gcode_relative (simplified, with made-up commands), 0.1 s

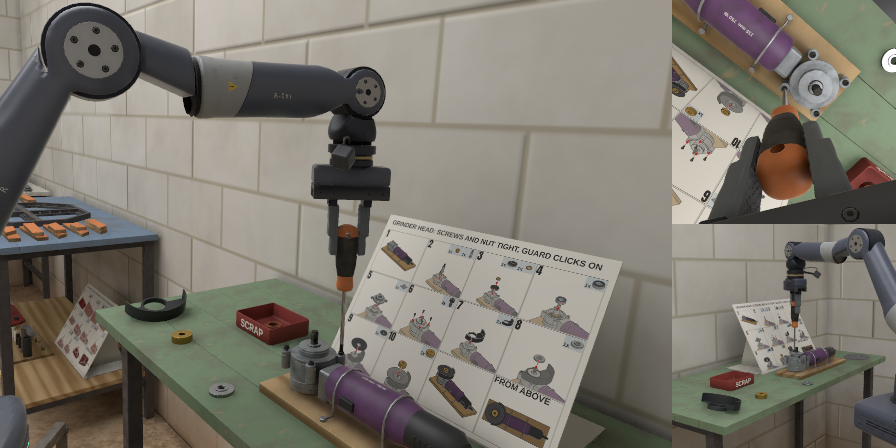R 610 82 248, 1 0 -100, -98 19 -1, 31. Camera 348 -617 411, 32 93 -17, 95 -32 6

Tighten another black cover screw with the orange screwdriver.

G91 G1 X-1.0 Y1.1 Z0.1 A0.0 B-0.1 C-12.8 S0.2
